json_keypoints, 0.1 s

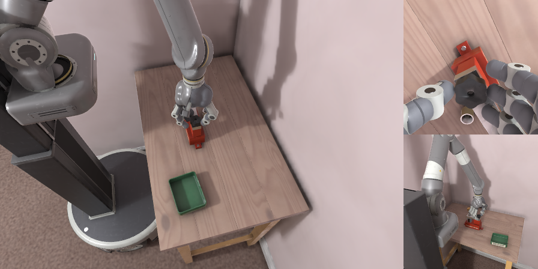R 444 -100 139, 0 0 -100, -85 52 0, 38, tips 0 -32 176, 30 26 178, 0 29 178, -30 26 178. Camera 342 -594 798, 14 54 -83, 97 -25 0
{"arm": {"points": [444.1, -100.2, 259.4, 469.1, -115.0, 139.5, 419.8, -85.0, 139.4], "thumb": [0.0, -31.5, 176.2], "index": [30.3, 25.9, 178.3], "middle": [0.0, 29.4, 178.4], "ring": [-30.3, 25.7, 178.2]}}

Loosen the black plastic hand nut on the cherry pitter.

{"arm": {"points": [444.1, -100.1, 259.3, 461.9, -109.9, 139.4, 427.1, -90.0, 139.3], "thumb": [0.0, -19.5, 172.2], "index": [30.3, 19.9, 176.3], "middle": [0.0, 23.4, 176.4], "ring": [-30.3, 19.7, 176.2]}}
